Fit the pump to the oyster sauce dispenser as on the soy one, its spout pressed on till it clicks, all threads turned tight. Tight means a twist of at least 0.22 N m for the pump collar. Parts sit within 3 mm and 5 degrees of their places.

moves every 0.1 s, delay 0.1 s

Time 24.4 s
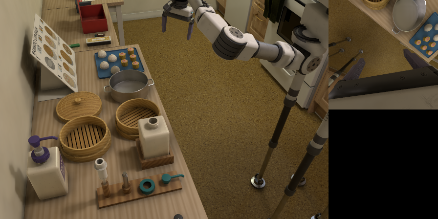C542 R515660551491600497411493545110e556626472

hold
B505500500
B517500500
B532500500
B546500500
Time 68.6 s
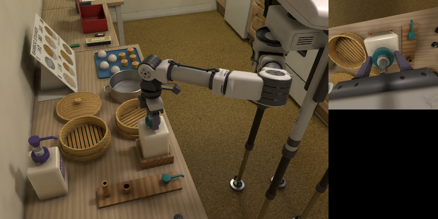C542 R491689444500600500531500405063e576627413

hold
hold
hold
R500500500500503500500
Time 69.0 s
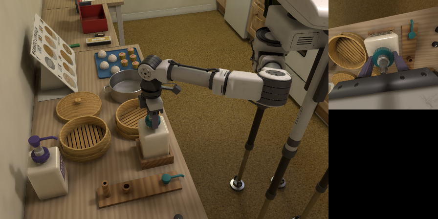C542 R491689444500600500531500405054e576627413

R500500500500520500495e500503499
R500500500500539500500
R500500500500549500500e499512496
R500500500500550500500
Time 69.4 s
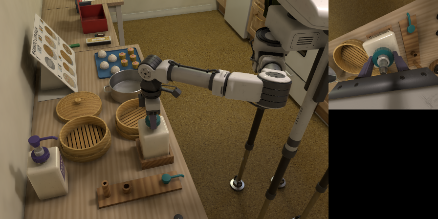C542 R491689445500600500502500400053e576629412

R500500500500550500500e499512497
R500500499500550500500
R500500499500550500500e498510498
R500500499500550500500
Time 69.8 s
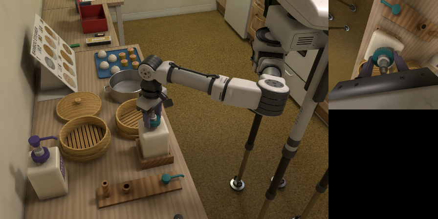C542 R491690445499600500433500426053e575635411

R500500499500550500500e499509498
R499500499500550500500
R499500499500550500500e498509499
R500501499500550500500
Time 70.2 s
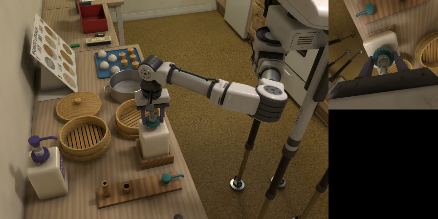C542 R491690445500600501400500492053e574639410

R500501499499550500500e499507499
R499501499499550500500
R499500499500550500500e499508499
R499501499500550500500
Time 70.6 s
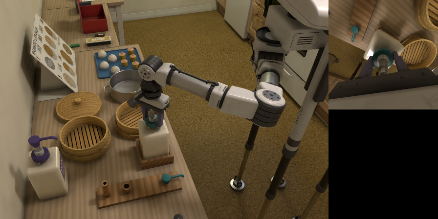C542 R491690445500600500422500562053e574643409

R499501500500550500500e498505500
R499501500500550500500
R499501500500550500500e498505500
R499501500500547500500
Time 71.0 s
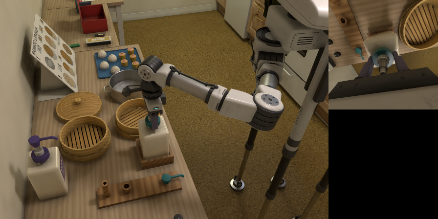C542 R491690444500600501485499599053e573646409

R499500500500530500500
hold
hold
hold
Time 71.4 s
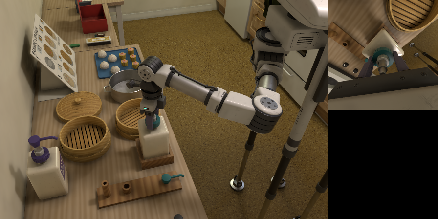C542 R491690444500600501530499595053e573648409

R499500500499500500510
hold
hold
hold
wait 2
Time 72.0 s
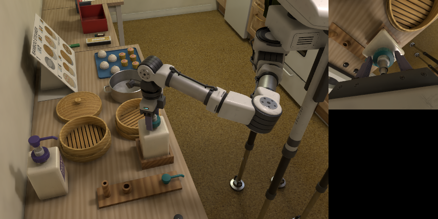C542 R491690444500600500530500595063e572648409

R500500500500488500500
R500500500500468501500e502494500
R500500500500455501500
R501500500500451500500e503492500
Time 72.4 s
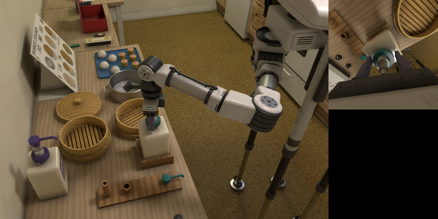C542 R491690444500600500499500600063e573647409

R500501501500450500500
R500500500500449500500e501492501
R500500500500450500500
R500499500500450500500e501491501
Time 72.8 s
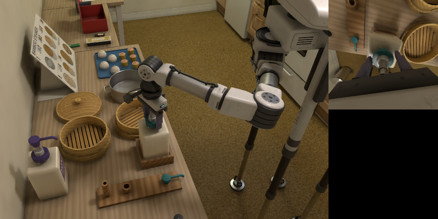C542 R491690444500600500438500579063e573644409

R500500500500450500500
R500500500500450500500e502491501
R500500500500450500500
R500500500500450500500e503490501
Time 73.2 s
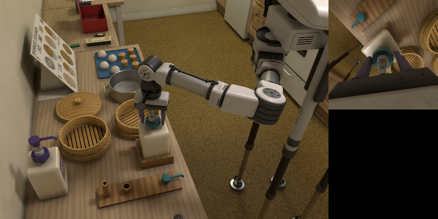C542 R491690444500600500400500506063e574641410

R500500500500450500500
R500500500500450500500e502489502
R500500500500450500500
R500499500500449500500e503488502
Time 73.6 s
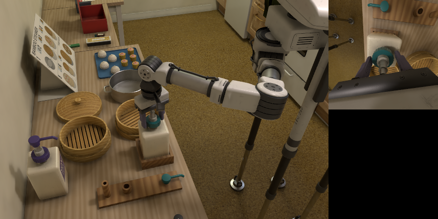C542 R491690444500600500423500436063e575636410

R500500500500449500500
R500500500500450500500e502487503
R500500500500450500500
R500500500500450500500e502486504
